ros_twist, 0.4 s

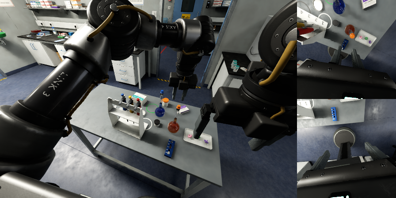R 293 -121 442, 0 0 -100, 0 -100 0, 110. L 558 -31 324, 0 0 -100, 5 -100 0, 32. Camera 132 19 673, 73 17 -67, 23 -97 0

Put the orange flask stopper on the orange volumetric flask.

finished: true
